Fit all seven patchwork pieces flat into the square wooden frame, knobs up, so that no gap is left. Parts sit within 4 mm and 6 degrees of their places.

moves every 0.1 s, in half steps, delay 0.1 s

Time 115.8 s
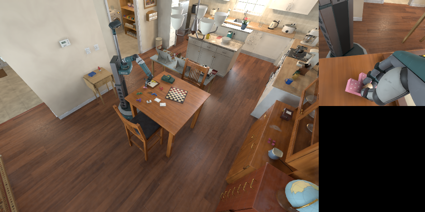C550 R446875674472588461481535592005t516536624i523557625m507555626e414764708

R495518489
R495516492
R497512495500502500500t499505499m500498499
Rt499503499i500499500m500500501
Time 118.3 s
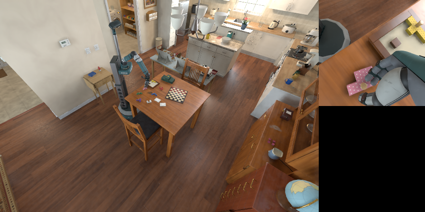C550 R445875672463580452543560568026t515526625i523566625m506568625e406752712

R499496498479588445500
R498496497488588444500
R497496495498590444500
R497496495507590444500
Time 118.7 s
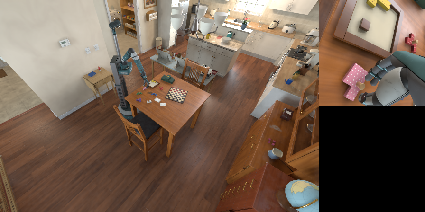C550 R444874671467586462590541513025t515526625i523566625m506567625e398744716

R496496493515590445500
R495498492523586450500
R495500492525576458500
R493500493523562466500
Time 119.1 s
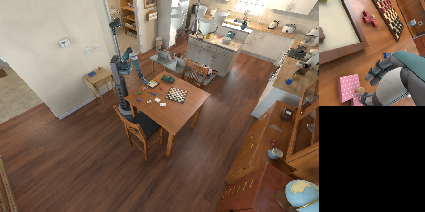C550 R444874671485598487589507454025t515526625i523566625m506567625e394742715

R495500496515536479500
R499500498505514492500
hold
hold
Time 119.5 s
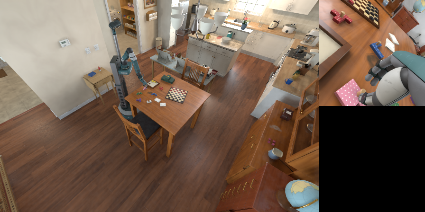C550 R444874671500600500572500431025t515526625i523566625m506567625e394742714

R494510502t500504499m500499500
R490520504t500507498i500499500m500497499
R493526504t500503499i500501500m500499499
R498524501t500504499i500499500m500498499
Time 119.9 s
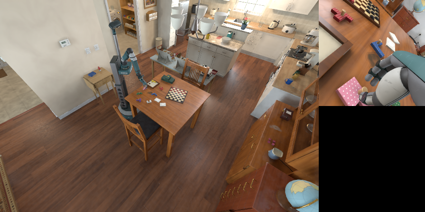C550 R443876671500600500572500431022t515529624i523566625m506566625e394743713

R500514500i500499500m500499500
hold
Ri500499500
Rt500500501i500497500m500497500
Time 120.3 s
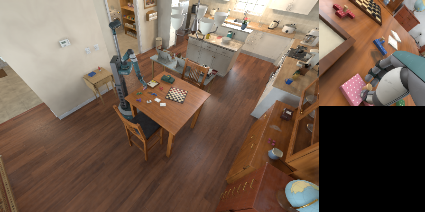C550 R443879671500600500572500431017t516533623i523565625m506564625e396745711

Ri500496500m500497500
Rt500501501m500496500
Rt500503501i500496501m500496501
Ri500496500
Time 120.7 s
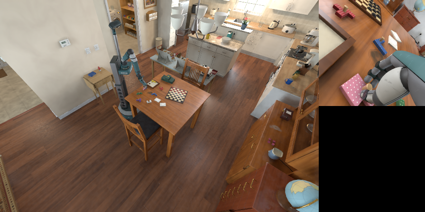C550 R443879671500600500572500431013t515533624i523562625m506561625e396745711

Rt500504500i500495500m500496500
Rt500505500i500494500m500495500
Ri500495500m500495500
Rt500502499i500499499m500499499
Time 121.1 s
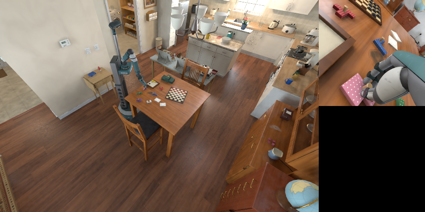C550 R443879671500600500572500431006t516536625i524557626m506557626e396745711

R500494500t500507497i499498498m500498498
R504486502
R518472510500494500500t500507498i499497499m500497499
R538462518498488501500
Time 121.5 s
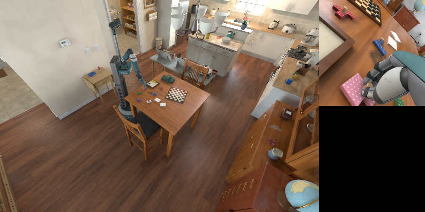C550 R443878671500600500572500431004t516537624i524556625m506557625e395744712

R564456530498480501500
R585460543498474504500
R597466547498472504500
R599476548497472502500
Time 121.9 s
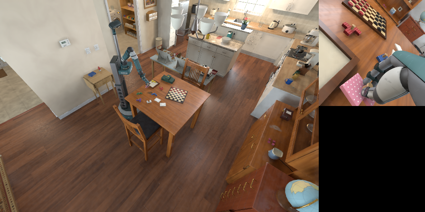C550 R455870677498600498581500441004t516537624i524556625m506557626e396741719

R591486546497476502500
R577496543498480501500
R557502533498486501500
R537504521497490499500
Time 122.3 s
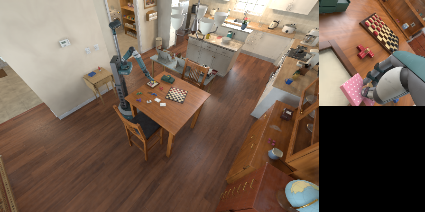C550 R473867685497600496590501456004t516537624i524556625m506557626e402743723

R518502510
hold
hold
hold
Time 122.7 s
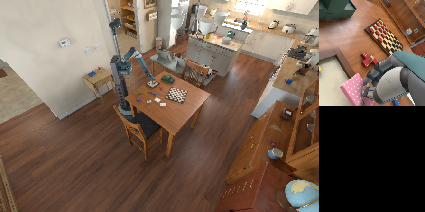C550 R478867687497600494592500460004t516537624i524556625m506557626e404744724

hold
R499508503501502497500
R498518501500502496500
R498526501498502494500
R500528500500504493500
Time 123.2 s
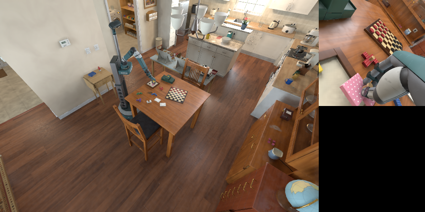C550 R478869688499600494591499459004t516537624i524556625m506557626e405745724

R500524500
R500520500
R500516500
R500516500
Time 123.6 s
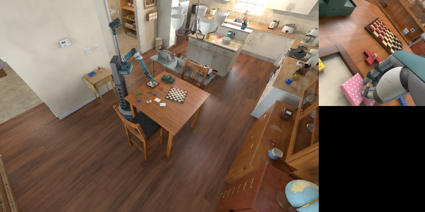C550 R478874688502600494590496457004t516537624i524556625m506557626e408748722

R499514498m500496498
R501510497
R500504496
R500500496
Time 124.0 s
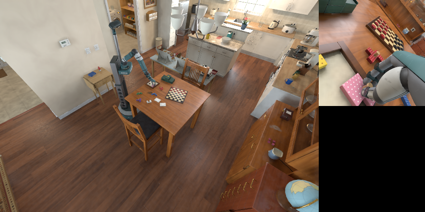C550 R478877688502600494590496457004t516537624i524556625m507556625e410750721

R500500496500500500500
hold
R500500500
hold
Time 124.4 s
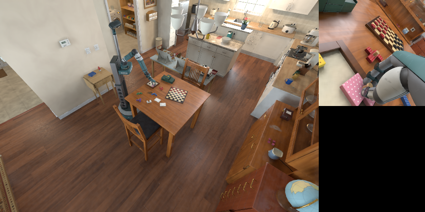C550 R478877687501600494590496457004t516537624i524556625m507556625e410750721

Rt500504499i500498500m500497499
Rt500501500i500499500m500499500
Rt500499500i500501500m500501500
Rt500497500i500503500m500503500
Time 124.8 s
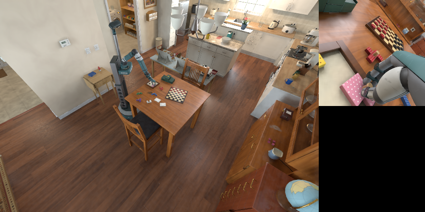C550 R478877687502600494590496457005t516537625i524556626m507557626e410750721

Rt500495500i500506500m500505500
Rt500492500i500509500m500509500
Rt500494500i500506500m500506500
hold
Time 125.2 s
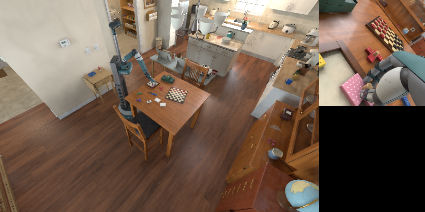C550 R478877687502600494590496457015t515532625i524562626m507562626e410750721

hold
hold
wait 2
R500492500t500498500i500502500m500501500
R501482497
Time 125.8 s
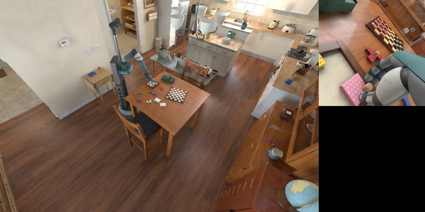C550 R478877687501600494590496457022t515528625i524565626m507565626e410750721

R502468485500504500500t500499500
R506458468502506499500
R511460439503512501500
R517468411503516501500
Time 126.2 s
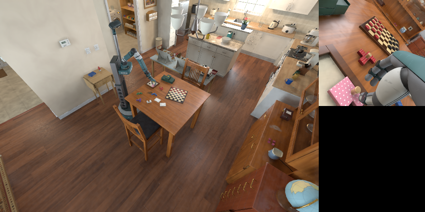C550 R479870683502600495589496454025t515527625i524567626m507566626e407747721

R522482393503518501500
R522496386503520501500
R519508386504518500500
R519516388503518501500
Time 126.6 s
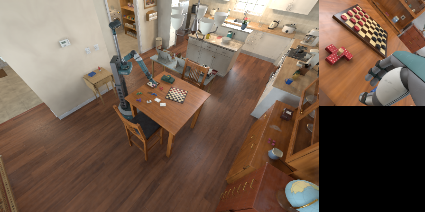C550 R483867661500600498582498443025t515527625i524567626m507566626e407752714

R518526398503514501500
R515532412502512499500
R511528439502510499500
R505520463
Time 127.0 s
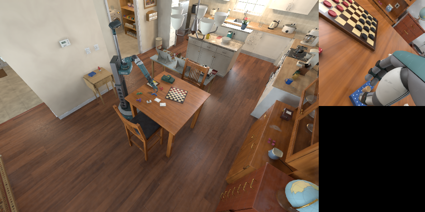C550 R487873641500600500576500435025t515527625i524567626m507566626e410764704

R499510484
R498504494
hold
hold
R500510500t500502500i500499500m500499500
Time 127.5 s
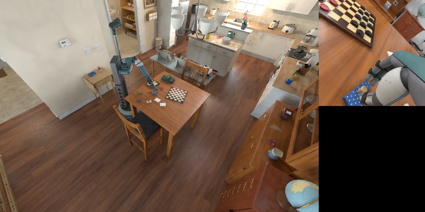C550 R487875638500600500575500434025t515527625i524567626m507566626e411768701

R502518499t500506499i500497499m500497499
R502524499t500501500i500499500m500499500
R502522499t500504499i500498499m500498499
R500514500t500503500i500496500m500496500
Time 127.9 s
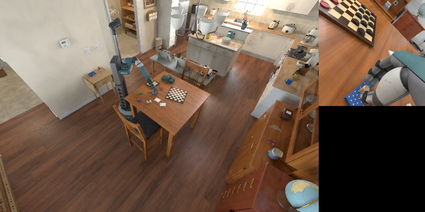C550 R488878638500600500575500434019t515530624i524565625m507565625e412770700

R500504500m500495500
Rt500503500m500496500
R500500500t500503500i500496500m500495500
Rt500503500i500496500m500495500
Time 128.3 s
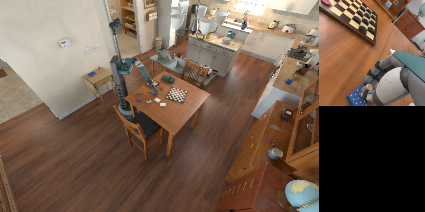C550 R488879638500600500575500434012t516533624i524562625m507560625e412771700

Rt500503500i500496500m500495500
Rt499499500i500496500m499500500
Ri500495500
R498494501498498501500t500503499i500499500m500498499
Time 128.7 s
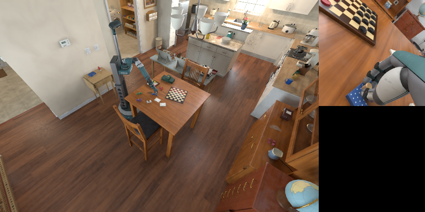C550 R488879638500600500575500434007t516535624i524558625m507556625e412771700

R496486505497494502500t501506498m500496499
R485478514489476512500t501506499m500497499
R471476526480454525500i499500499
R463480535475438535500t500503500i499499499
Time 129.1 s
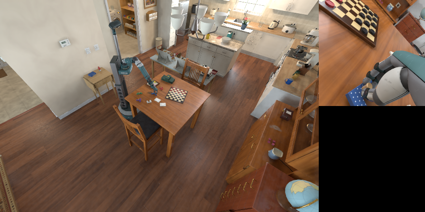C550 R486877639496600496579501439005t516536624i524557626m506555625e412769701

R458486539476430541500
R457492540481428545500
R455494538488426548500t500504499
R455494538496426550500i500497499m500497499
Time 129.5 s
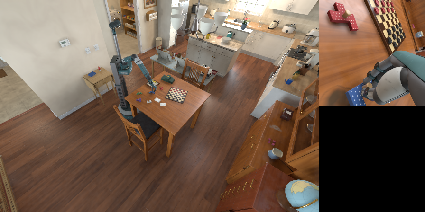C550 R477874646477593473596519481005t516536624i524558625m506555625e409761705

R456496535502426551500
R457498532511426550500
R457504530517428549500t500505498
R462510526519438540500
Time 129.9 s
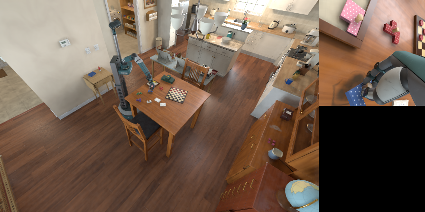C550 R468872653465583456581551531004t516536624i524557625m506555625e410760707

R468516520519450533500
R478516507513470520500
R486514497
R491512489501502502500
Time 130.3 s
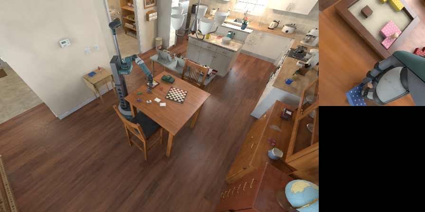C550 R461875657463580452550560562004t516537624i524557625m506555625e412764706

R490514488501504502500
R490516488501504502500
R492518488500504500500
R495514492
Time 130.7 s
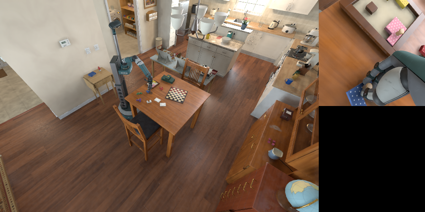C550 R459877654462580454550560562005t516535624i524556625m506554624e412766704

R497512495t500506498i499500500m500500501
R498508497t500503499i500501500m500500501
Rt500501499i500502500m500502500
R500500500t500499500i501504501m500504500
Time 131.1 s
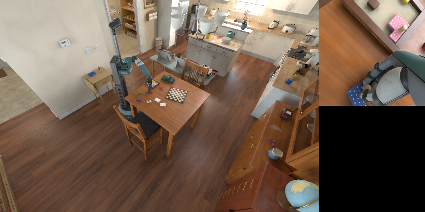C550 R458879653462580454551560561008t516531625i523555624m506553625e412767703

R500498500t501497500i501506501m500507500
R500496500t500494500i501511501m500514501
R500496500500502500500t500496500i500508501m500515501
R500492500499506498500m500515501
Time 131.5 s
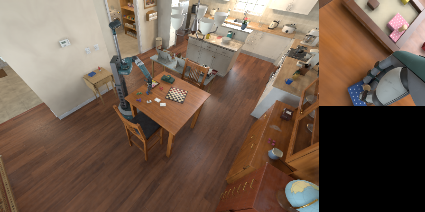C550 R458879653461580454551560561016t516528625i524561625m506558624e412767703

R500486500496514493500i499504500m501513501
R501484497483538477500t500501499i499502500m501510501
R500484496477566460500i499500500m500501501
R496486498478582450500i500499500m500495500
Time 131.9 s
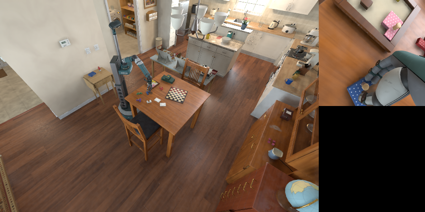C550 R458877653461580455563559551029t516526625i524568625m507574625e410762704

R496490498486586445500m500493500
R500494496495588444500
R498496494504588443500
R496496493512588445500
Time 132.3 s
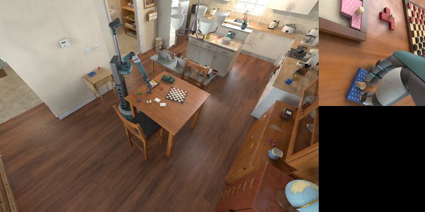C550 R458875652468589468595532494025t516527624i524567625m507568625e403753707

R493496493520586447500
R493498493524576456500
R494500494523562466500
R496500498516536480500
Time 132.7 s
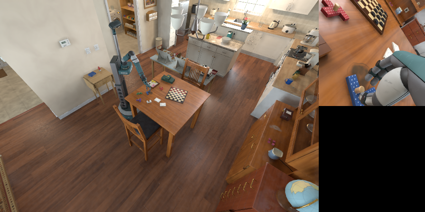C550 R457874652492599493580502440025t516527624i524567625m507567625e399750707

hold
hold
hold
hold
R498510501
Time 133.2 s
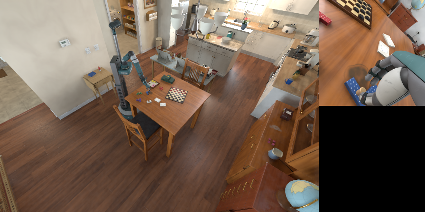C550 R457874652500600500570500428025t516527624i524567625m507567625e399750706

R499520503
R498526504
R499522503
R498514501
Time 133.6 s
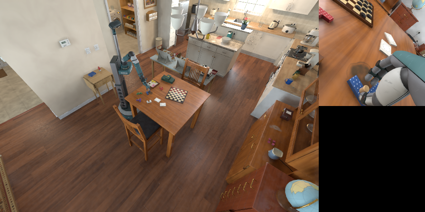C550 R457878652500600500570500429025t516527624i524567625m507567625e400752705

hold
R500500500
Rt499503500i500496500m500495500
hold
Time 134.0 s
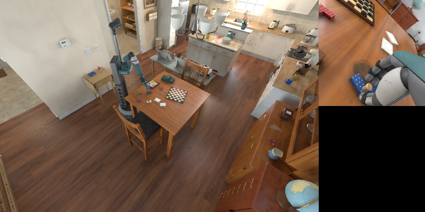C550 R457880652500600500570500429024t516527624i524567625m507567625e400753705

Ri500495500m500495500
Rt500503500i500495500m500495500
Ri500495500m500495500
Rt500503500i500495500m500495500
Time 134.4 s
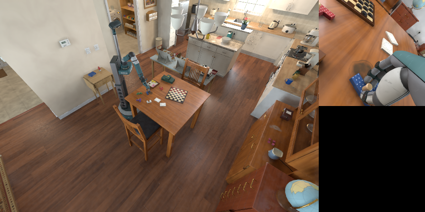C550 R457880652500600500570500429014t515531624i524560625m507560625e400753705

Rt500503500i500495500m500495500
Rt500503500i500495500m500495500
Rt500503501i500495500m500495500
Rt501500500i500498500m500499500
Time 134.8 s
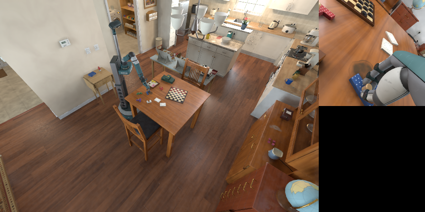C550 R457879652500600500570500429007t515533624i524555626m507555626e400753705

Rt501505499i499498499m499499499
Rt501505498
Rt500508498i499497499m500497499
R499494503t500505499
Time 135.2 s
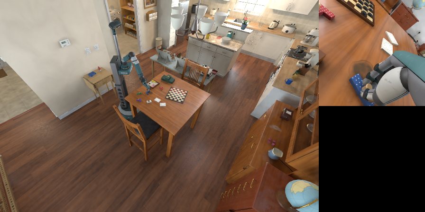C550 R457879652500600500570500429005t515534624i524555626m506554625e400753705

R500484507
R498468527498494501500
R498458553498490501500
R500454581498484501500
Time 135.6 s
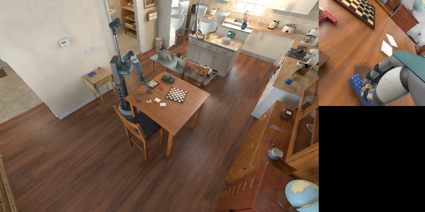C550 R457875656500600499572500431004t515534624i524554626m507553626e399750707

R499460603498480501500
R498468613498476504500t500506499
R499476617498474504500t500506498i500496499
R501484620499474503500
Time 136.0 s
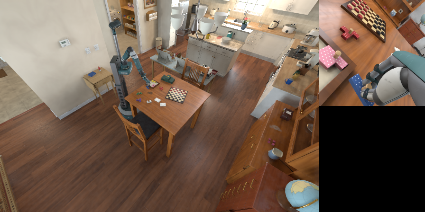C550 R456867677498600497581500442004t515534625i524554626m507554626e395741719

R503490619499474503500
R502500608499474503500
R501508594498476501500
R502510570498482501500
